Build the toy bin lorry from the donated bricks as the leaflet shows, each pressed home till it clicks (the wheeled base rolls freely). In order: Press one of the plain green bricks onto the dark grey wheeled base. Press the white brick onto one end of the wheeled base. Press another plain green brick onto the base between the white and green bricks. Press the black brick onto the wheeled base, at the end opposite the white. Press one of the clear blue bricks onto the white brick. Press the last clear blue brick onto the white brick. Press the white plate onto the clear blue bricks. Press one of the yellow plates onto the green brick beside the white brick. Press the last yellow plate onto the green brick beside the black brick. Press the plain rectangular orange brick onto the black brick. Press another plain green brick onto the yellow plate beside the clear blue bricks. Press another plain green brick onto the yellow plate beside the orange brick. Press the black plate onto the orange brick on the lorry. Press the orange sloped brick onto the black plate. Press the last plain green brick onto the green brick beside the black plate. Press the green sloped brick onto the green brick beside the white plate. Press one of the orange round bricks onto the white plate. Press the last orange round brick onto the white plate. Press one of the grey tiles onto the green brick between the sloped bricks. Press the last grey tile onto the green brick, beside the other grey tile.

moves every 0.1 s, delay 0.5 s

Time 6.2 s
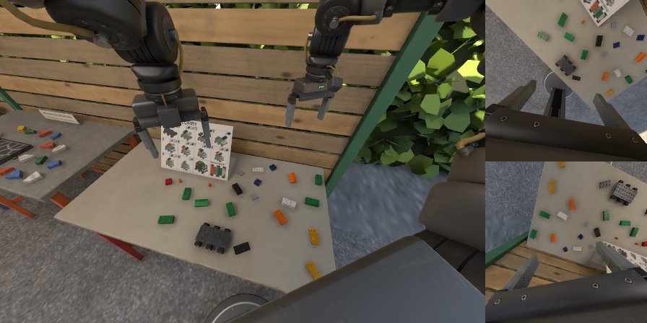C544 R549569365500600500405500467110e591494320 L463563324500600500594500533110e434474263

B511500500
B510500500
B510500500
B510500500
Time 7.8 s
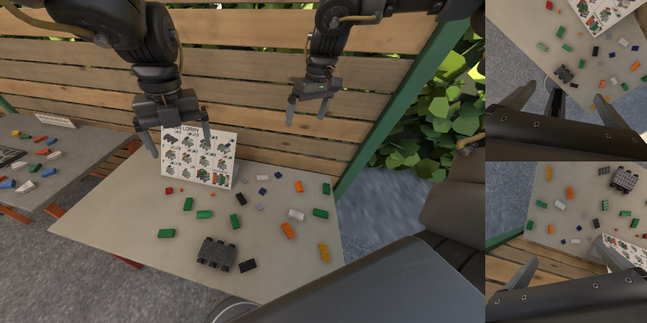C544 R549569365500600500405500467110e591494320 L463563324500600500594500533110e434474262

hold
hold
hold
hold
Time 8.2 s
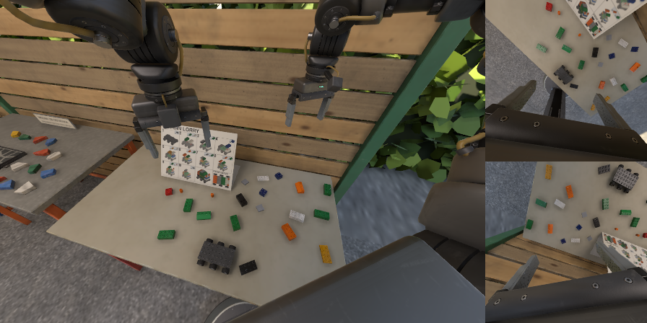C544 R549569365500600500405500467110e591494319 L463563324500600500594500533110e434474262

hold
hold
hold
hold
hold
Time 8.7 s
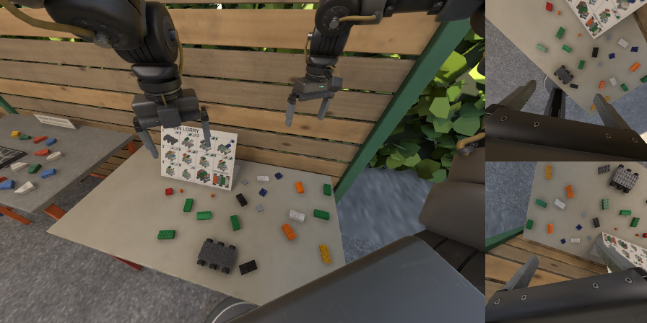C544 R549569365500600500405500467110e591494320 L463563324500600500594500533110e434474262

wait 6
R507511501500497500500 L492508497500498500500
R515523503500494500494 L482518494500496500500
R524537504500490500500 L471529492500493500500e472507507
R529546506500488500490 L465536491500492500500e463511511
R533551506500486500500 L460540489500491500500e456516514
R533552506500486500496 L459541488500491500500e454520514
R534552506500486500500e527538507 L459542487500490500500e449527515
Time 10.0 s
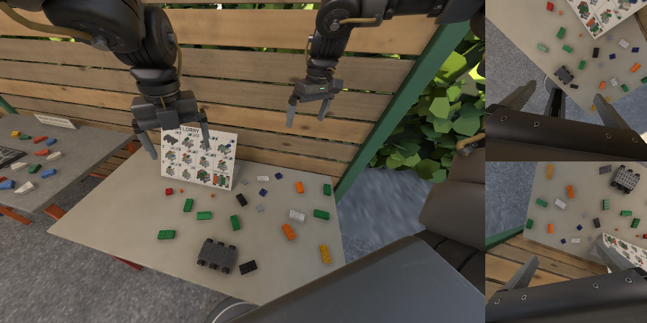C544 R551573366500600500407500464110e594496321 L460566323500600500594500535110e431474263

R534551505501486500497e528544507 L460541487500490500500e447532514
R535551506501486500500e527546505 L459541488500490500500e446536512
R534552506501486500496e523542503 L459541488500491500500e450538509
R534552506500486500500e520543502 L459541488500491501500e451541506
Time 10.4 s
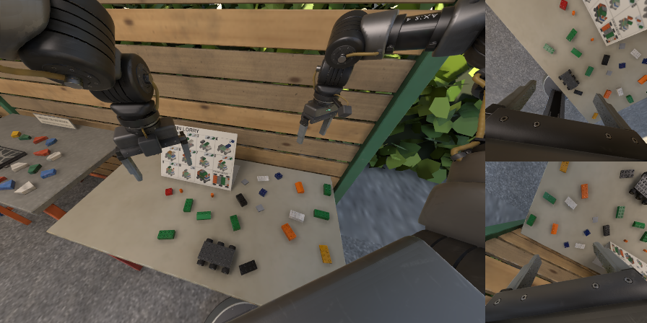C544 R562589368500600499413500450096e601504322 L447579320500600500590500545110e420478266

R533551506500486500497e518543500 L459541488500491501500e452544502
R533551506500486500500e516542499 L459541488500490500500e452548498
R534552506501486500500e513538498 L459541488500490500500e456545494
R534552506501486500500e511536498 L459541488500490500500e459546491
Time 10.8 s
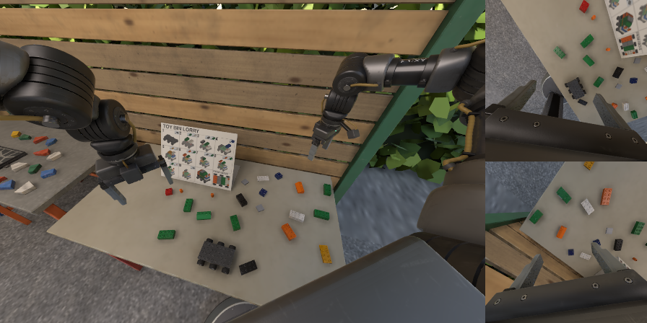C544 R575610370500600500425500434089e611520325 L431595315501600500583499556110e399490272

R534551506501486500500e508535498 L460541488500491501500e464541488
R534552506501485500500e504534500 L462539488500491500500e470537486
R533551506501486500500e500532501 L466535490500492500500e473536485
R530550505501486499500e497531503 L474526492e479529487
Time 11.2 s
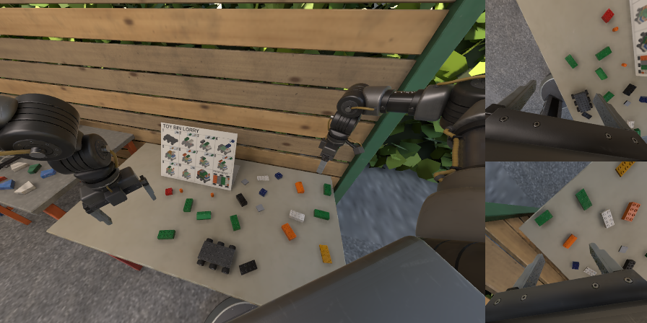C544 R590633373500600499440499420086e620540325 L413614310500600500574500568110e376511272

R526546505501488500500 L483517495500497501500
R517537504500491500500 L492508497
R510525502500495500500
R503513501 L500500500
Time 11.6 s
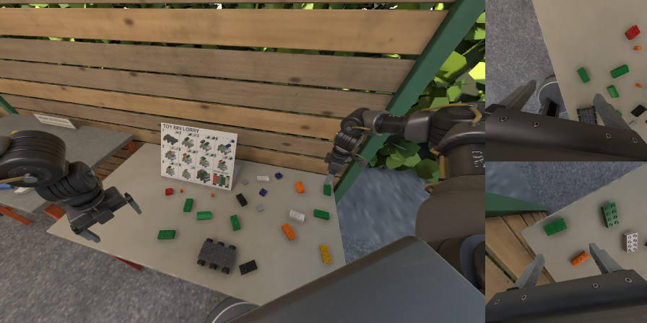C544 R602650375500600500455499411086e621550325 L400627306500600500566500575110e366523269

hold
hold
hold
hold
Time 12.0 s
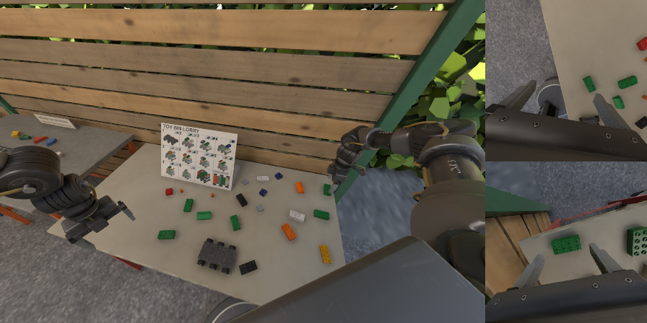C544 R611667376500600499468499405086e619561326 L394634304500600500563500578110e360532265

R498504499500501500500
R495510499
R495517499501501500500
R498520500
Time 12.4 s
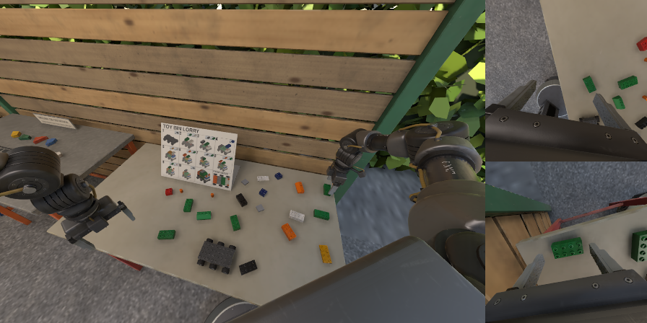C544 R611669376500600500469500405086e618563327 L393634304500600500563500578110e360532265

R500516499
R500510500
hold
hold
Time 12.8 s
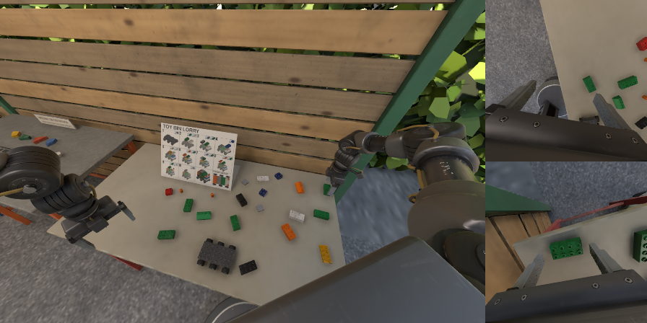C544 R610673376500600500468500405086e617565328 L393634304500600500563501578110e360532265

hold
R500499499500500500466
hold
R500500500
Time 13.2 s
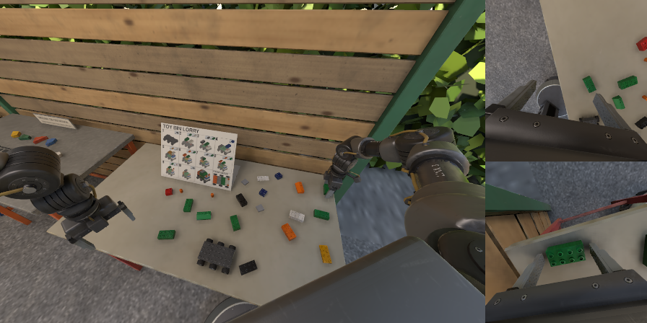C544 R610678376500600501468501405086e616568328 L393634304500600500563501578110e360532265

hold
hold
hold
hold
hold
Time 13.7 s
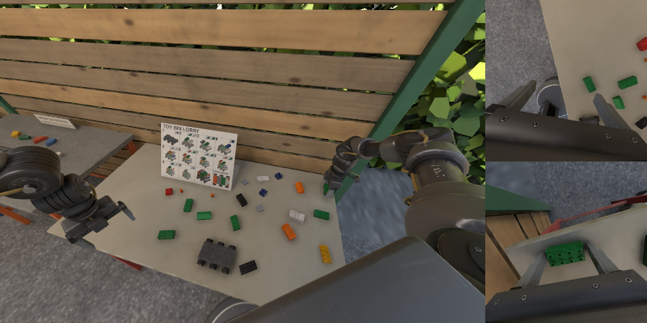C544 R610677376500600501468501405072e616568328 L394634304500600500563501578110e360532265

R500488500
R498476498499498500500
R485469491499489500500
R470472482499478500500e510478494
R457481474500469500500e507482497
R452490471500466500500
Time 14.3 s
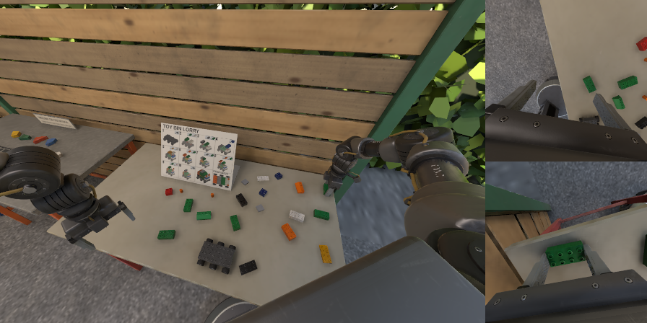C544 R610677376500600501468501405062e616567328 L393634304500600500563501578110e360532265

R449497469499464500500e498498501
R449499469499464500500e493503506
R448500469499464500500e490503508
R449499469500465501500e485501512
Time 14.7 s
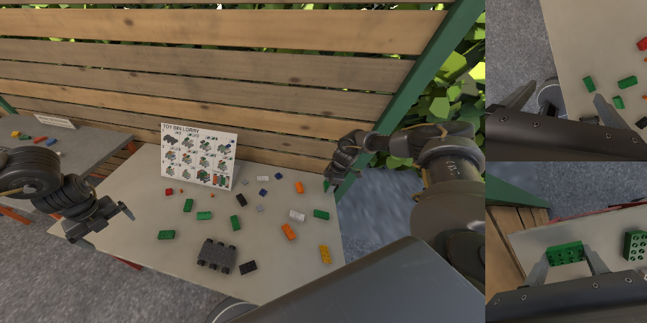C544 R605668373500600500481500402062e620561326 L393634304500600500563501578110e360532265

R448499469500465501500e477499517
R449499469500465500500e471500520
R448499469499464500500
R448499469499464500500
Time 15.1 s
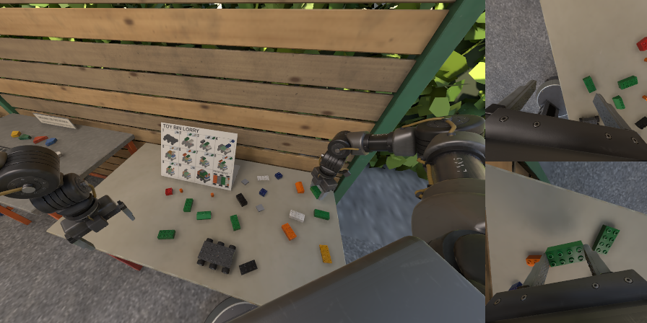C544 R583664360501600500534500406062e618558327 L393633304500600500563501578110e360531265

R448499470500464500500
R448499469500464500500
R448499468500465500500e446505521
R448499469499465500500e442504519
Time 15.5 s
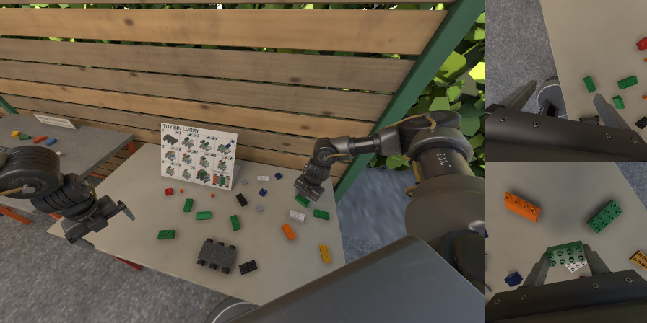C544 R563665348500600500574500433062e608559335 L393634304500600500563501578110e360532265

R449499470499465501500e439502515
R449499469499465501500e437504511
R449499469500465500500
R449499469500465500500
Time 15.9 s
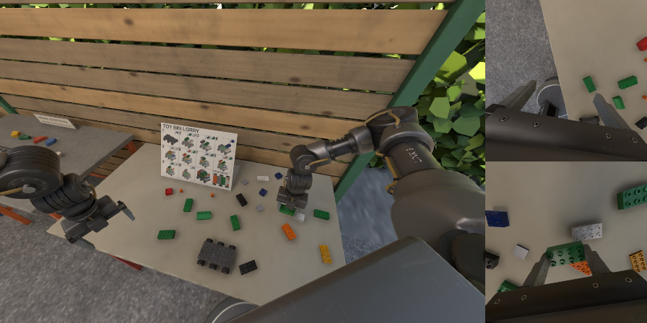C544 R543664336501600500597500476062e590561343 L393633304500600500563501578110e360531265

R449499469500464500500
R448499469500464500500
R449499469500465500500e433501489
R449498469500465501500e436499485
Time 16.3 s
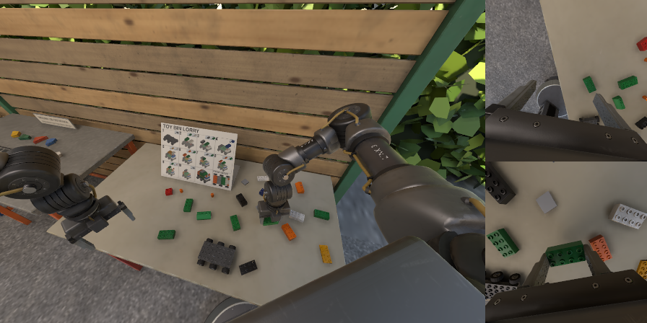C544 R525664325500600500598500518062e572562348 L394634304500600500563501578110e360531265

R452499471500467501500
R457501474500470501500
R464504479500476500500
R472506483500481500500
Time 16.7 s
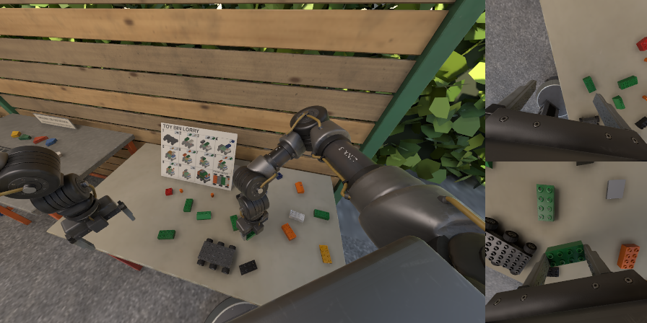C544 R505664314501600500579500562062e545564348 L394634304500600500563501578110e360531265

R481507489500489500500
R489507493
hold
R499501499
